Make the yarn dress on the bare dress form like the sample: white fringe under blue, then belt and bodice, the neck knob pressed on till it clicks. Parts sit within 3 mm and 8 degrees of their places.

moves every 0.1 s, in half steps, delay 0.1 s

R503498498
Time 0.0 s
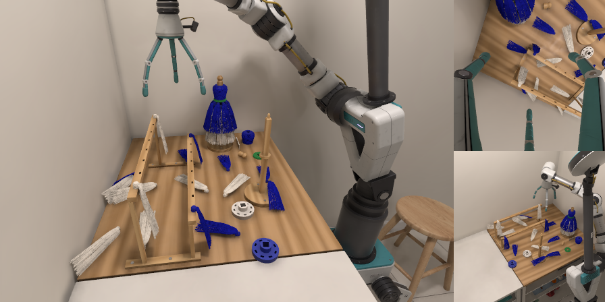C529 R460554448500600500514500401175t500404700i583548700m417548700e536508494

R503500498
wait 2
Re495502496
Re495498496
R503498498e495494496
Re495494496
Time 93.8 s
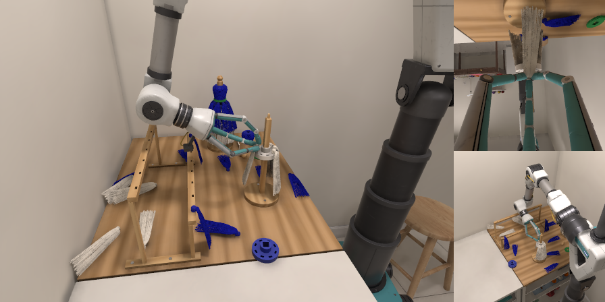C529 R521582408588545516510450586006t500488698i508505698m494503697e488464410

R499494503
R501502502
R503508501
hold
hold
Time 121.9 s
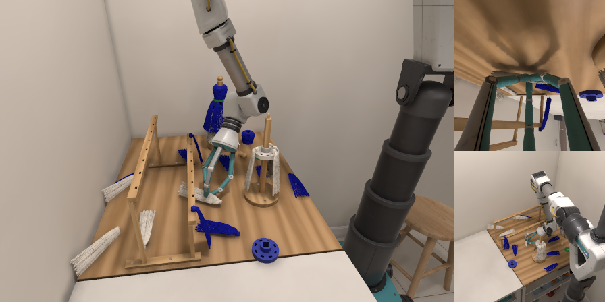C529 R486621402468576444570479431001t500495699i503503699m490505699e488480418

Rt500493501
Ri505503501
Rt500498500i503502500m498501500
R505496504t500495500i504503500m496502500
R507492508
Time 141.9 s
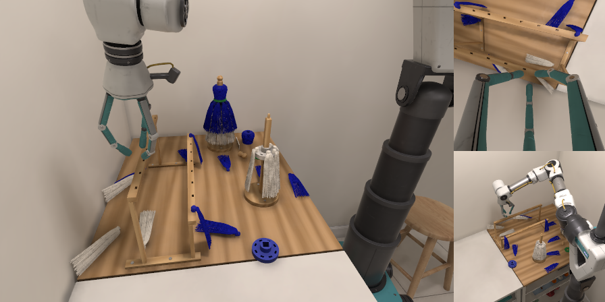C529 R449568373490598516489515402027t500479700i517510700m483510699e492463440

R393558490465412499500e497524499
R407586491466412505500
R425606490467414512500
R447612491470426517500
R467612494475438521500
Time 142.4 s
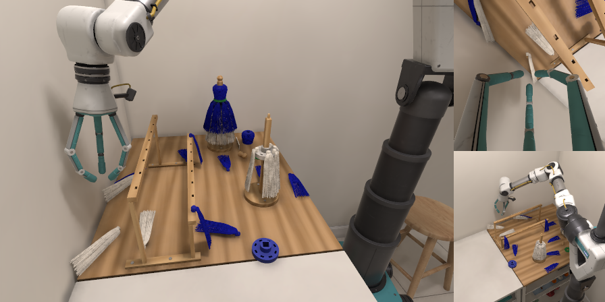C529 R430583368490599487547493412027t500479700i517510700m483510699e492467441

R486606496482448524500
R500604496484452525500
R506600494488454528500
R508596491490456527500
R506580490493464525500
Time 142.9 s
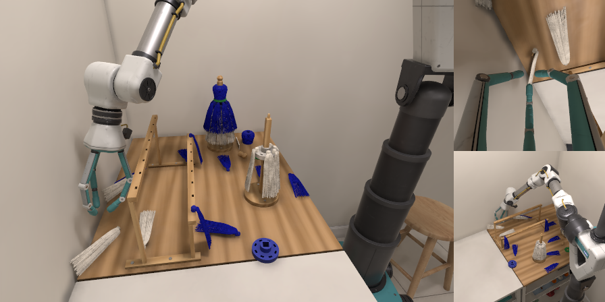C529 R426607365482593469578494438027t500479700i517510700m483510699e489472431

R506562490496472521500
R507536492
R510518497498492508500
R511502499
hold
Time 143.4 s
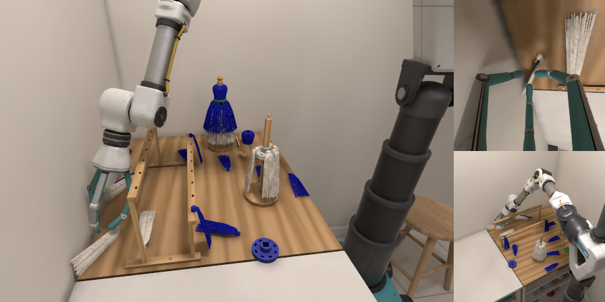C529 R425615364478591464585500448027t500479700i517510700m483510699e488475424

hold
hold
R519502494
R526510490
R526518485499500498500
R523522484
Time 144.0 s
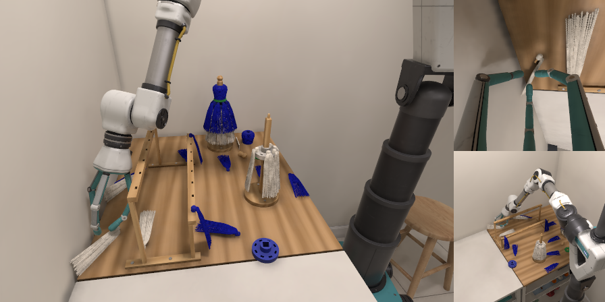C529 R425617363478591464585500448027t500479700i517510700m483510699e488476422

R519522485
R517518486t500503500i497499500m502499500
R516510488t500504499i496498499m503498499
R517504493500502500500t500508497i491495497m509495497
Rt500501500i499500500m500500501
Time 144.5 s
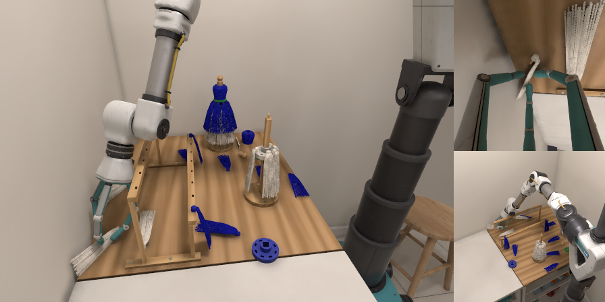C529 R427622360479591463585499448023t500482700i515509699m484509699e488479416

Rt500503499i497498499m503498499
Rt500498502i504502502m497502502
Rt500500501i500500501m501500501
Rt500502501i498499501m502499501
Rt500505500i496498500m504498500
Rt500505500i496498500m504497500
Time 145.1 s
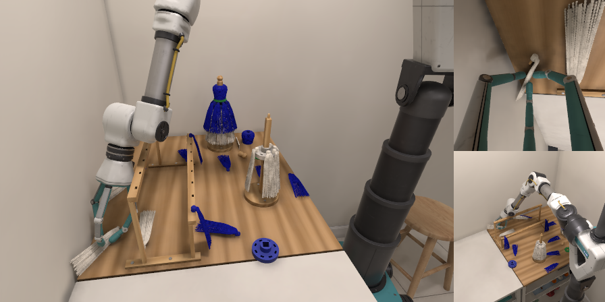C529 R427623360479591463585499447016t500485700i512507699m488507700e488479415

Rt500505500i496498500m504498500
Rt500505500i496497500m504497500
Rt500500499i496497500m504497500
R515492498i501500500m505496500
Rt500500499m505496499
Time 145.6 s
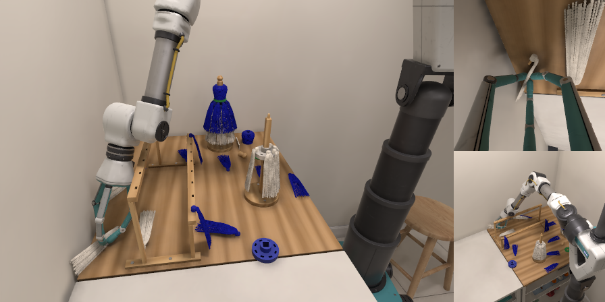C529 R427622360479591463585499447005t500489700i506504700m493505700e488479415

Rt500505499i495497498m504497498
Rt500509498i489494496m507494496
hold
Rm507494496
R516488500
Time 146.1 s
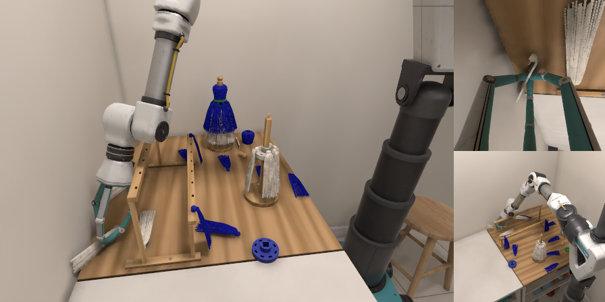C529 R427623360479591463585499447001t500491699i505503699m496504700e488479415

R517484502
R516480505
R516474507
R516466507
R517458509
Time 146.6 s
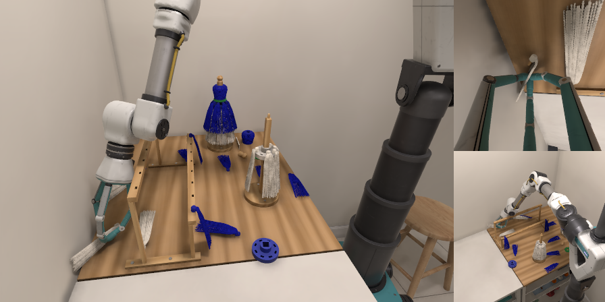C529 R427621360479591463585498447001t500491699i505503699m496504699e488478417

R516462507
R516474505
hold
hold
hold
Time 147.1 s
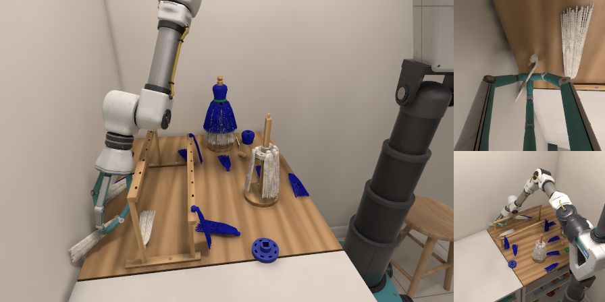C529 R427616362479591464585499447001t500491699i505503699m496504699e488475423

hold
R513480506501494502500e502496503
R512462509503486501500e500486521
R512436514503476501500e507478544
R517414518504468500500e511474565
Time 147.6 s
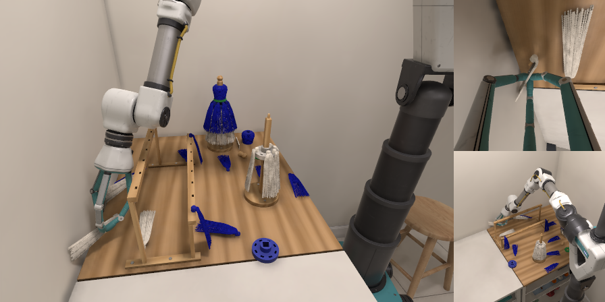C529 R427614362479591463586499449001t500491699i505503699m496504699e488474424

R517394522503466498500
R517380525502466496500
R518374531501470497500
R522368536500474496500
R540362546496480493500
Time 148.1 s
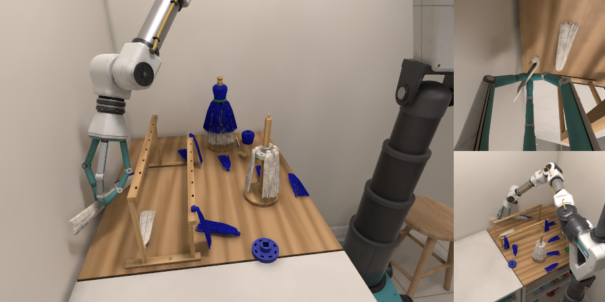C529 R429593367489592461596499471001t500491699i505504699m495504699e493466445

R559360556492488491500
R588372565489496488500
R613394574487502485500
R634438578485508481500
R647482580484510479500
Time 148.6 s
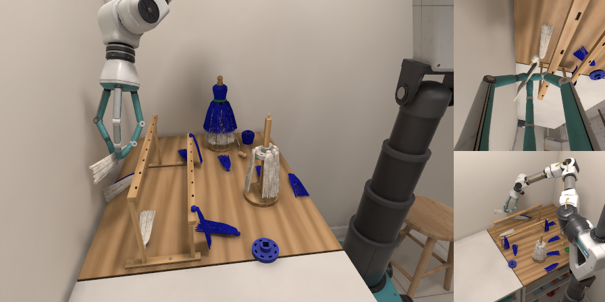C529 R442570377496590457597492476001t500491699i505504699m495504699e504458465

R651528580483514478500
R649558576484516477500e570518575
R643580573486516476500e547510547
R638590569487516477500e528502525
R624592565490518478500e522516522
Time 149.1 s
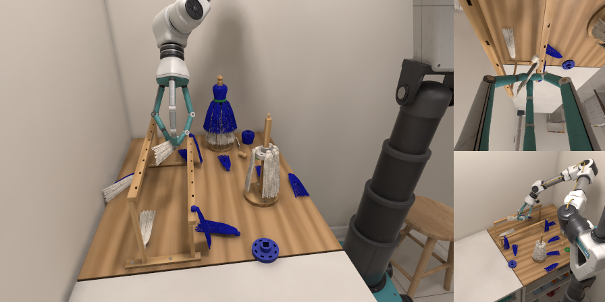C529 R470574393505585447592476469001t500491699i505504699m495504699e520455483

R612594563492518477500e517536522
R597604562493524472500e517564525
R584616563493528467500e518594527
R557622555495534464500
R527620547497536463500
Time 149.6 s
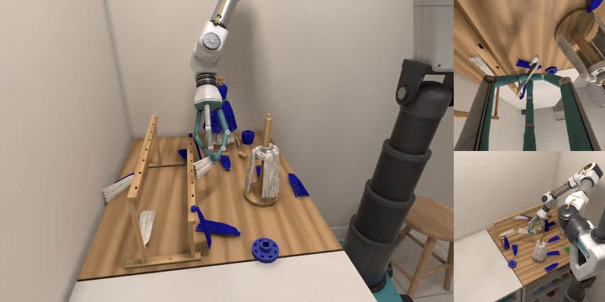C529 R492593406510579440581458459001t500491699i505504699m495504699e525462489

R501614534501536465500
R483604523503532469500e485610481
R484584512502522478500e482590476
R490562506
R497542502
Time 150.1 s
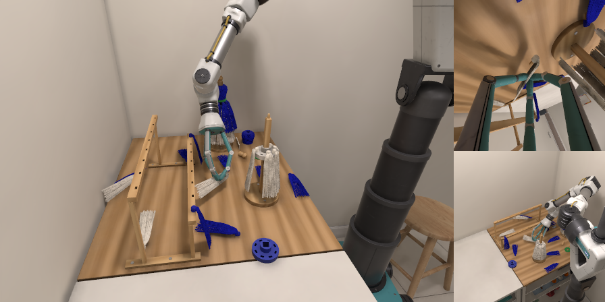C529 R493615413514576436558441444001t500491699i505504699m495504699e526484489

R502528499t500505498i494496497m505496497
R503516498t500502499i498499499m502499499
Rt500499500i501500500m499500500
Rt500499500i501500500m499500500
Rt500498500i502501500m498501500
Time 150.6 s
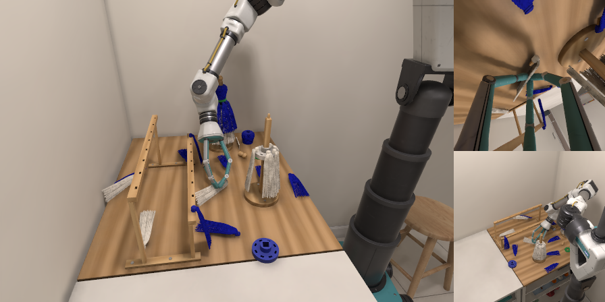C529 R493622413514576436556441442003t500491699i505504699m495504699e525489488

Rt500498500i502501500m498501500
Rt500496500i503502500m497502500
Rt500498500i504502500m496502500
hold
hold
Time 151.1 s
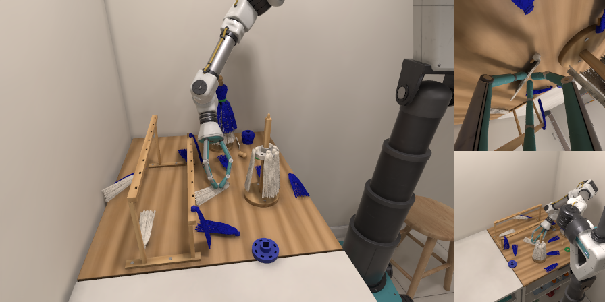C529 R493622413514576436556441442011t500486699i509506699m491506699e525489488

Rt500497500i504501500m496501500
R498496501t500496500i504502500m496502500
R495494503
R489488509m498501500
R485480513
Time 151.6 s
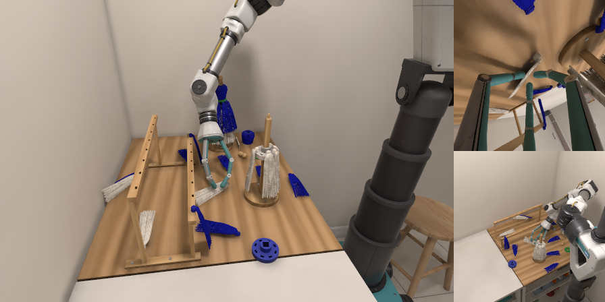C529 R492622414514576436556441442021t500483699i514508699m486509699e525489488

R481466520
R480456521
R486460515
R492474507
hold
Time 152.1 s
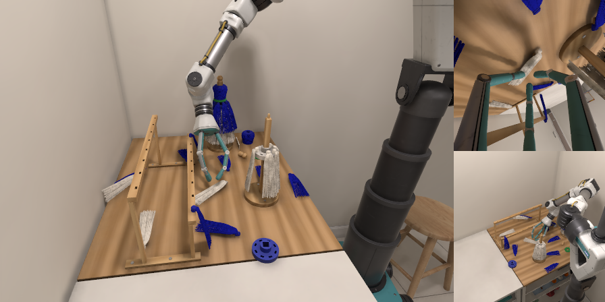C529 R489616417514576436556441442022t500483699i515509699m485509699e526486489

hold
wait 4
R502498495
hold
hold
hold
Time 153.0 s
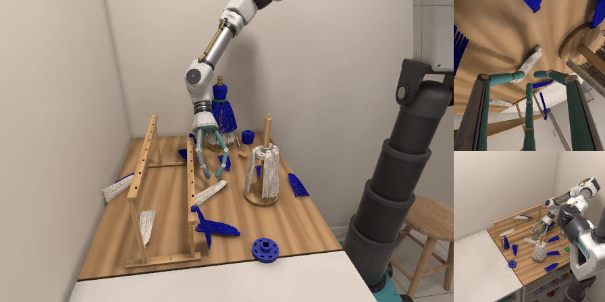C529 R488615417514576436556441442022t500483699i515509699m485509699e527485489

hold
R515480498509508488500e469462481
R527462499520518475500
R535442501533532456500
R537434500545542445500e423378429
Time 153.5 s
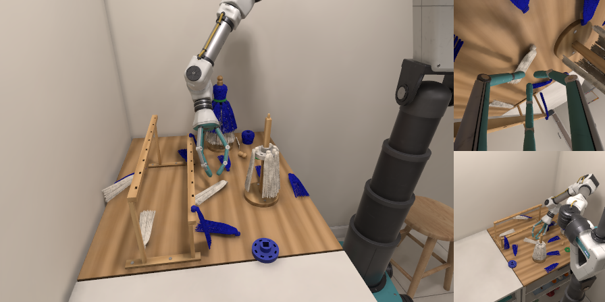C529 R490612418517578440549440436022t500483699i515509699m485509699e523480488

R530432497551552436500e426388418
R523436496556556436500e434408416
R513440495560562436500e434430409
R506444494562562439500e443446413
R501446493566564442500e445456407
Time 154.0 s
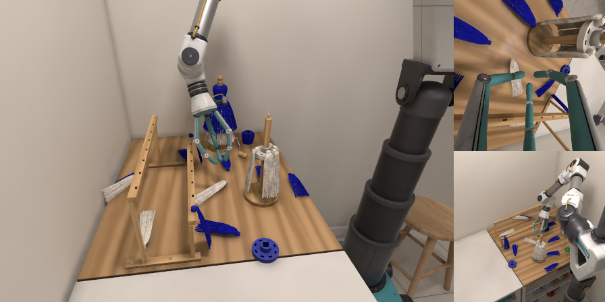C529 R496600419533586461498460409022t500483699i515509699m485509699e510457473

R495448491569564447500e444466398
R493450492574564451500e444478394
R492452491576562455500e453494409
R494452490579562457500e459504415
R493452492582560463500e460516417
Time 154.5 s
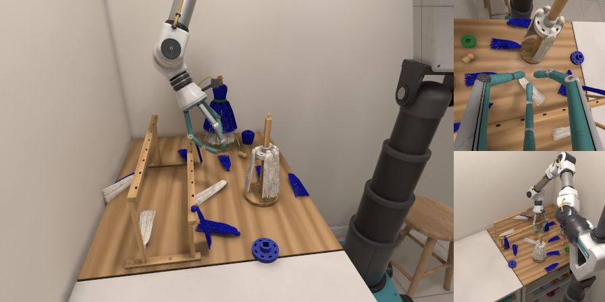C529 R495590420551585485453514413022t500483699i515509699m485509699e500448454

R493452495584556466500
R494454494583548471500
R497460495568524478500
R502468496545498482500
R509484500505466488500
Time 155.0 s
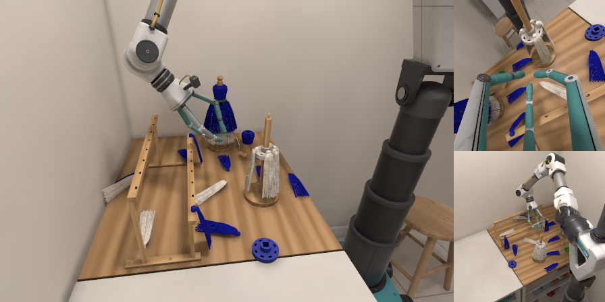C529 R495580420567573512439564452022t500483699i515509699m485509699e493451437

R513500502468440493500
R514510504442424496500
R514516504430418498500
R511518503427414500500
R512520505427412500500
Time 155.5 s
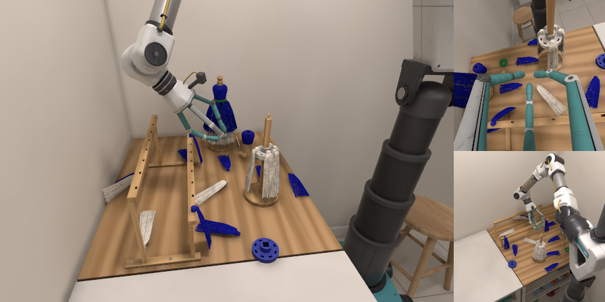C529 R496582421563575519469547418022t500483699i515509699m485509699e494451438

R512520505429410501500
R513522502431410500500
R513522502435408503500
R513522502435406503500
R513522502437404503500
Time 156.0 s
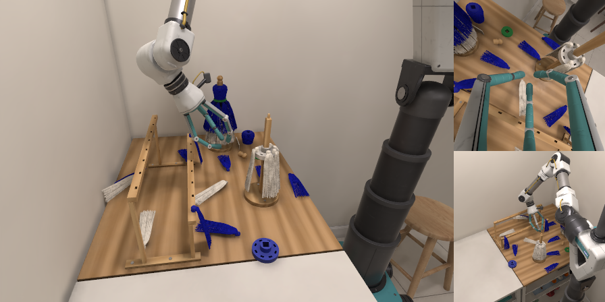C529 R497587422552584517527503404022t500483699i515509699m485509699e497449446

R511520503443408505500
R508514502459432505500
hold
hold
R502500499498494501500
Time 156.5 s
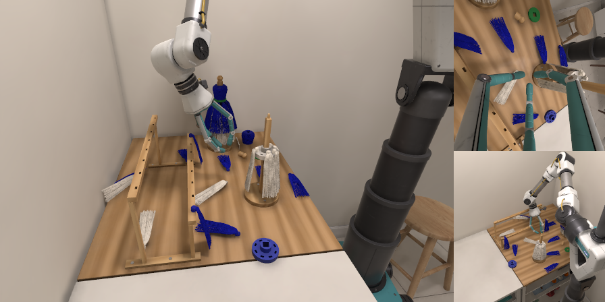C529 R498591422543589513569477431022t500483699i515509699m485509699e499448452

hold
R503498498
R504498500497496499500
R507504501485470502500
R508512502468440504500
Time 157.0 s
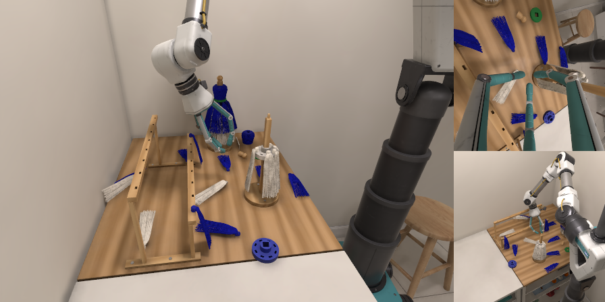C529 R498591422542590513572476435022t500483699i515509699m485509699e500448453

R511520503458414508500
R511522503454402508500
R513524502457396509500
R513522502458396510500
R513522502460394511500
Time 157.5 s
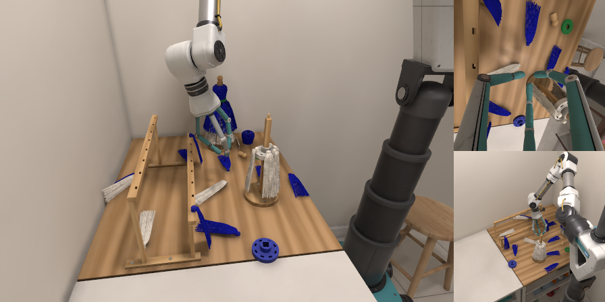C529 R498596423532594510595469491022t500483699i515509699m485509699e501448456

R514522504463394512500
R513524502467392514500e501502502
R513526502469392515500e498504501
R513526502472390516500e497508499
R514528501477390516500e494512497
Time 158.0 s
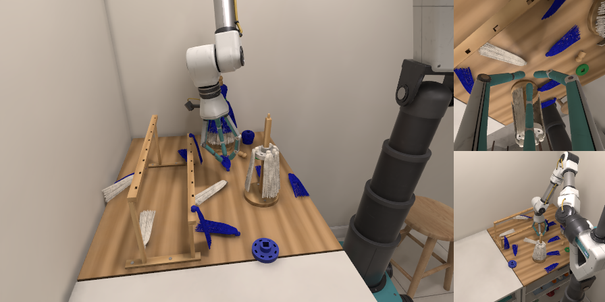C529 R499601423518598505576483563022t500483699i515509699m485509699e503447458

R513530499479390516500e486512480
R513534499482390517500e483518478
R514540501485394518500e480526477
R514544501488400516500e480540481
R514542501492420514500e482544485
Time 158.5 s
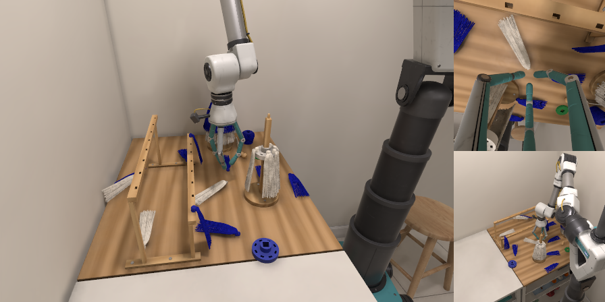C529 R500609423504600501513498599022t500483699i515509699m485509699e501449456

R510538501494440510500e485540490
R507530501497462506500e488532491
R504524500498476504500e489528488
R503516498499486503500
hold
